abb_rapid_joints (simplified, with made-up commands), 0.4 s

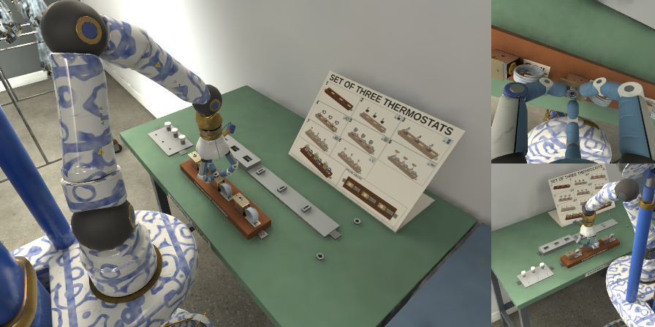R joints -74 19 -48 127 21 41 102, 358 183 914, 1 0 -100, 0 -100 0, 22, tips 0 -19 132, 16 9 132, -17 9 133. Torso joints 513. Base. Camera 124 -490 1559, 34 68 -65, 89 -46 -2
MoveAbsJ [-74.2,18.9,-47.8,127.2,20.8,41.2,102.3], v10, fine, tool0;
g_MoveTo 22.0;
Set_thumb [0.0,-18.9,132.3];
Set_index [16.5,9.2,132.4];
Set_middle [-16.8,9.2,132.6];
Set_torso [512.6];
Set_base [0.0,0.0,0.0];

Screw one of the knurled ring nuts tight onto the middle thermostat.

MoveAbsJ [-74.1,18.9,-47.6,127.2,20.9,41.0,102.0], v10, fine, tool0;
g_MoveTo 15.8;
Set_thumb [0.0,-14.9,132.2];
Set_index [13.5,7.7,132.4];
Set_middle [-12.8,7.7,132.6];
Set_base [0.0,-0.1,0.0];
